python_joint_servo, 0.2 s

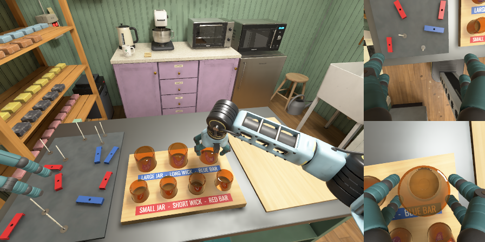R joints 71 34 -72 97 -123 88 -30, 558 -126 79, 34 -1 -94, -4 -100 0, 70, tips 19 -43 131, 19 43 131, -19 42 131, -19 -43 131. L joints 152 92 -114 136 -72 109 -43, 322 321 266, 21 0 -98, 0 -100 0, 112, tips 19 66 131, 19 -66 131, -19 -66 131, -19 66 131. Torso joints 715. Base. Camera 139 -2 547, 78 -3 -62, -4 -100 0
right.servo_j([1.231, 0.597, -1.257, 1.690, -2.144, 1.541, -0.523])
right.gripper.move(0.070)
right.move_thumb(0.019, -0.043, 0.131)
right.move_index(0.019, 0.043, 0.131)
right.move_middle(-0.019, 0.042, 0.131)
right.move_ring(-0.019, -0.043, 0.131)
left.servo_j([2.656, 1.608, -1.985, 2.373, -1.249, 1.903, -0.748])
left.gripper.move(0.112)
left.move_thumb(0.019, 0.066, 0.131)
left.move_index(0.019, -0.066, 0.131)
left.move_middle(-0.019, -0.066, 0.131)
left.move_ring(-0.019, 0.066, 0.131)
torso.move(0.715)
base.move(0.000, 0.000, 0.000)

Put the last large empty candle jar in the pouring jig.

right.servo_j([1.230, 0.595, -1.258, 1.688, -2.145, 1.541, -0.522])
right.gripper.move(0.077)
right.move_thumb(0.018, -0.046, 0.132)
right.move_index(0.019, 0.047, 0.131)
right.move_middle(-0.019, 0.047, 0.131)
right.move_ring(-0.019, -0.047, 0.131)
